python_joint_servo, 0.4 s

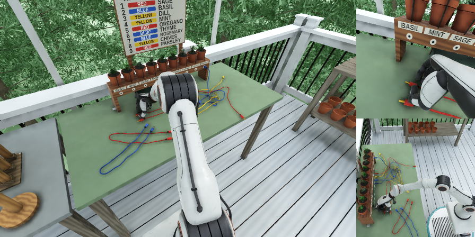R joints 19 46 82 49 33 -56, 804 -103 2, 5 38 -92, 99 -16 -2, 10, tips 25 44 154, 25 89 156, 9 61 105, -14 57 94, -30 55 84. Torso joints 471. Base. Head -33 44. Camera 11 111 721, 61 -39 -69, -54 -84 0
arm.servo_j([0.324, 0.801, 1.431, 0.847, 0.581, -0.978])
arm.gripper.move(0.010)
arm.move_thumb(0.025, 0.044, 0.154)
arm.move_index(0.025, 0.089, 0.156)
arm.move_middle(0.009, 0.061, 0.105)
arm.move_ring(-0.014, 0.057, 0.094)
arm.move_little(-0.030, 0.055, 0.084)
torso.move(0.471)
base.move(0.000, 0.000, 0.000)
head.move(-0.571, 0.766)

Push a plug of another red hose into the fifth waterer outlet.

arm.servo_j([0.326, 0.804, 1.449, 0.917, 0.567, -1.050])
arm.gripper.move(0.000)
arm.move_thumb(0.024, 0.050, 0.154)
arm.move_index(0.026, 0.081, 0.157)
arm.move_little(-0.029, 0.055, 0.084)
